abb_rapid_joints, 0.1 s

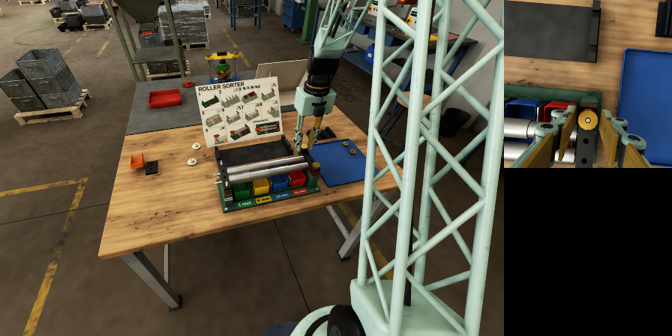R joints 18 34 110 0 36 165, 708 -214 148, 0 1 -100, -5 -100 -1, 39. Torso joints 166. Base. Head -15 45. Camera 59 189 738, 68 -18 -71, -26 -97 0
MoveAbsJ [17.6,34.5,110.2,0.4,35.6,165.1], vmax, fine, tool0;
g_MoveTo 39.2;
Set_torso [166.2];
Set_base [0.0,0.0,0.0];
Set_head [-14.9,45.0];

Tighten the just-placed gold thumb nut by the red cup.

MoveAbsJ [17.5,34.4,110.3,-0.1,35.6,160.6], vmax, fine, tool0;
g_MoveTo 41.0;
Set_head [-15.0,45.0];
